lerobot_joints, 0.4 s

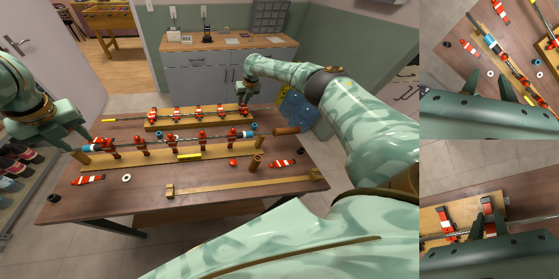R joints 88 41 -96 46 112 -81 46, 631 -435 77, 19 -5 -98, -28 -96 -1, 22. L joints 79 41 -60 106 125 -140 -51, 500 219 212, 19 6 -98, 32 -95 0, 42. Torso joints 371. Base. Head -23 50. Camera 125 -30 523, 59 -25 -77, -39 -92 0
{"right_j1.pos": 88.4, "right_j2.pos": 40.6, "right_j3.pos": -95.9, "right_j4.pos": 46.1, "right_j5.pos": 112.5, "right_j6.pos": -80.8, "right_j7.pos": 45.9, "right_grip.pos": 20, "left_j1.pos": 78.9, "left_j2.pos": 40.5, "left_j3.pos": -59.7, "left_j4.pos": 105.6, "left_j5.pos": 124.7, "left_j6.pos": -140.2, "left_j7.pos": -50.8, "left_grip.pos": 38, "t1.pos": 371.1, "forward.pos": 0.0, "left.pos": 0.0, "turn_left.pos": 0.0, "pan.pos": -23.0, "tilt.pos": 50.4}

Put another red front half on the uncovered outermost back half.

{"right_j1.pos": 88.0, "right_j2.pos": 40.4, "right_j3.pos": -95.7, "right_j4.pos": 45.5, "right_j5.pos": 112.5, "right_j6.pos": -80.5, "right_j7.pos": 45.5, "right_grip.pos": 11, "left_j1.pos": 78.9, "left_j2.pos": 40.5, "left_j3.pos": -59.6, "left_j4.pos": 105.6, "left_j5.pos": 124.7, "left_j6.pos": -140.2, "left_j7.pos": -50.8, "left_grip.pos": 39, "t1.pos": 371.1, "forward.pos": 0.0, "left.pos": 0.0, "turn_left.pos": 0.0, "pan.pos": -23.0, "tilt.pos": 50.4}
